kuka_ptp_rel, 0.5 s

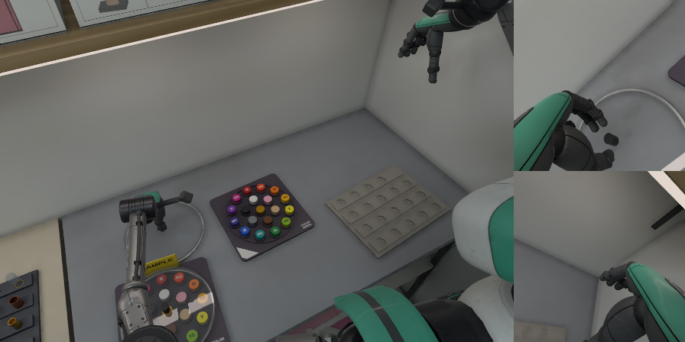R joints 104 22 -42 80 51 -114 36, 570 -133 424, 0 0 -100, 100 0 0, 96, tips 15 -12 123, 21 106 124, 4 106 125, -13 107 122, -28 104 102. L joints 82 81 -81 81 84 -46 7, 558 532 68, 0 1 -100, -100 -9 -1, 32, tips 15 -23 124, 24 -70 126, 6 -70 125, -10 -40 66, -21 -39 59. Torso joints 225. Base. Camera -14 377 821, 66 -14 -73, -24 -97 -3

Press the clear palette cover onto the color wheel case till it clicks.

R: PTP_REL {A1 0.01, A2 -0.03, A3 -0.02, A4 -0.05, A5 -0.02, A6 0.01, A7 -0.01}
L: PTP_REL {A1 -1.01, A2 -0.64, A3 -0.36, A4 -0.70, A5 -0.08, A6 1.38, A7 0.08}
